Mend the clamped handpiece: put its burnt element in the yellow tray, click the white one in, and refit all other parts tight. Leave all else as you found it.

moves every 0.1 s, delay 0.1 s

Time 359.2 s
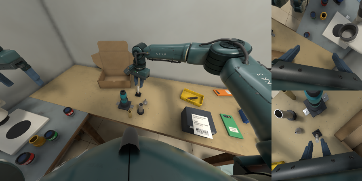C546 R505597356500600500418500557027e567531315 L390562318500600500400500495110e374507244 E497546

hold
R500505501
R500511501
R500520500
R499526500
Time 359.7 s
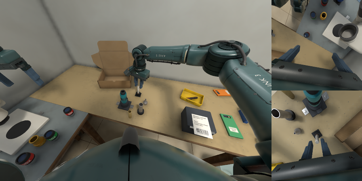C546 R505600357500600500418500557027e567533315 L390562318500600500400500495110e374507244 E497546

R499522500
R500515500
R500508501
R500505500
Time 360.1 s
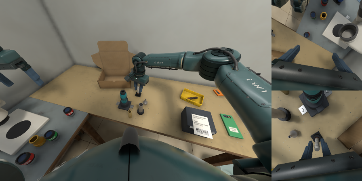C546 R505609357500600500418500557027e565537315 L390562318500600500400500495110e374507244 E497546

hold
hold
hold
R500500500500500500473
hold
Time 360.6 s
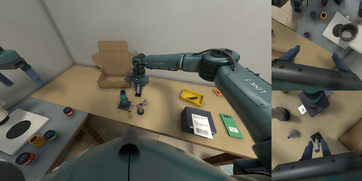C546 R505610357500600500418500557027e565538315 L390562318500600500400500495110e374507244 E497546

hold
hold
hold
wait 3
R500491500
